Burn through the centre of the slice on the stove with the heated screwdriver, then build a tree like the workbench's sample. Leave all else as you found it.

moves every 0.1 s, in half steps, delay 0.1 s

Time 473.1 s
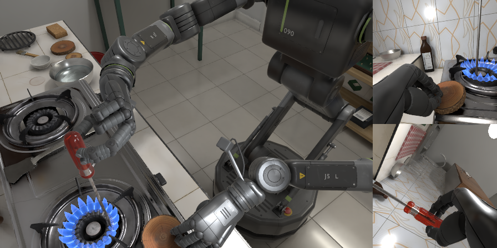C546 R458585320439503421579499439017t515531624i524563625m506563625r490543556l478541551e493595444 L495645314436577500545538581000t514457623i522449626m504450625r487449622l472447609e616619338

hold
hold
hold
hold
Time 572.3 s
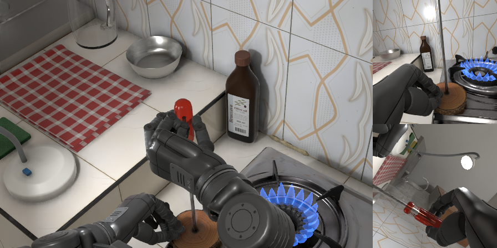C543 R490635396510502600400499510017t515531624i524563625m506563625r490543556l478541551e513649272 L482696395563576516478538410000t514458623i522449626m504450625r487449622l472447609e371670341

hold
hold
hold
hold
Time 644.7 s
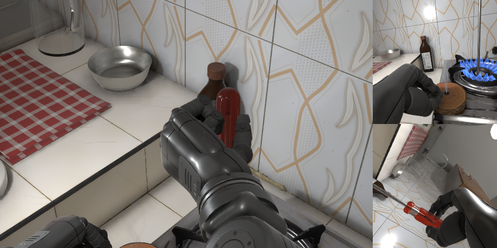C537 R515590367543503590410502543017t515530624i524563625m506563625r490543556l478541551e508598237 L478651364563576514474538411000t514458624i522449626m504450625r487449622l472447609e365624314

hold
hold
hold
hold
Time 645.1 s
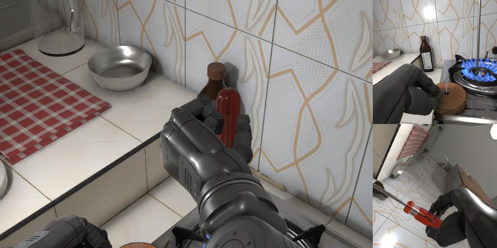C537 R515590367543503590410502543017t515530624i524563625m506563625r490543556l478541551e508598237 L478651364563576514474538411000t514458624i522449626m504450625r487449622l472447609e365624314

hold
hold
hold
hold
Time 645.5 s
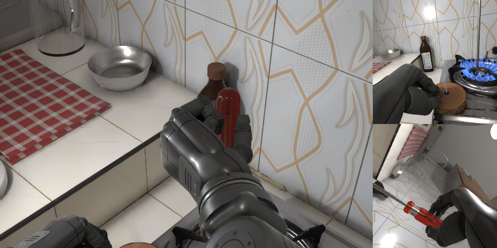C537 R515590367543503590410502543017t515530624i524563625m506563625r490543556l478541551e508598237 L478651364563576514474538411000t514458624i522449626m504450625r487449622l472447609e365624314

hold
hold
hold
hold
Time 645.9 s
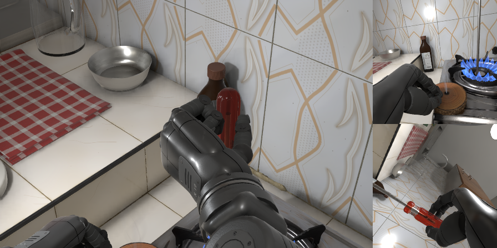C537 R515590367543503590410502543017t515530624i524563625m506563625r490543556l478541551e508598237 L478651364563576514474538411000t514458624i522449626m504450625r487449622l472447609e365624314

hold
hold
hold
hold
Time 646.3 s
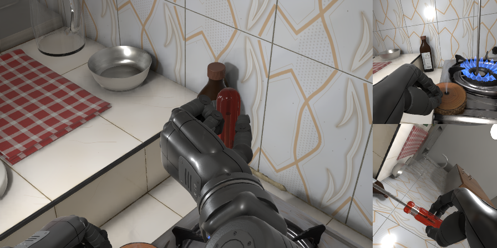C537 R515590367543503590410502543017t515530624i524563625m506563625r490543556l478541551e508598237 L478651364563576514474538411000t514458624i522449626m504450625r487449622l472447609e365624314

hold
hold
hold
hold
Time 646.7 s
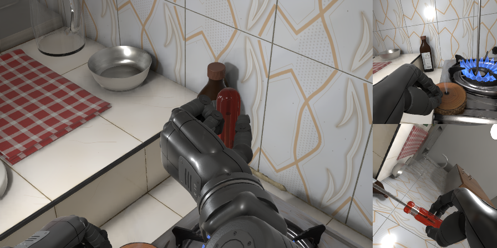C537 R515590367543503590410502543017t515530624i524563625m506563625r490543556l478541551e508598237 L478651364563576514474538411000t514458624i522449626m504450625r487449622l472447609e365624314

hold
hold
Lt500498499
hold
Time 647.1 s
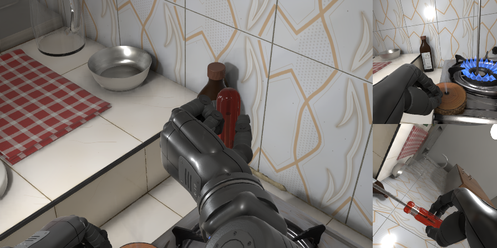C537 R515590367543503590410502543017t515530624i524563625m506563625r490543556l478541551e508598237 L478651364563576514474538411000t514458624i522449626m504450625r487449622l472447609e365624314

hold
hold
hold
hold
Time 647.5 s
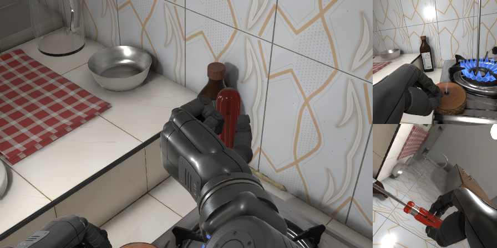C537 R515590367543503590410502543017t515530624i524563625m506563625r490543556l478541551e508598237 L478651364563576514474538411000t514458624i522449626m504450625r487449622l472447609e365624314

hold
hold
hold
hold
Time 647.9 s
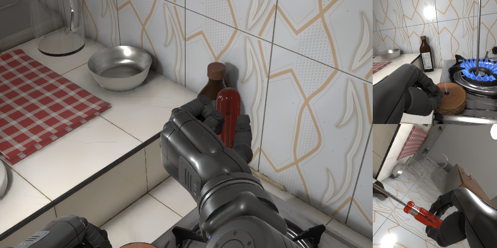C537 R515590367543503590410502543017t515530624i524563625m506563625r490543556l478541551e508598237 L478651364563576514474538411000t514458624i522449626m504450625r487449622l472447609e365624314

hold
hold
hold
hold
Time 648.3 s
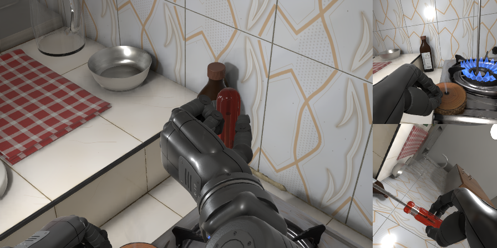C537 R515590367543503590410502543017t515530624i524563625m506563625r490543556l478541551e508598237 L478651364563576514474538411000t514458624i522449626m504450625r487449622l472447609e365624314

hold
hold
hold
Lt501497499
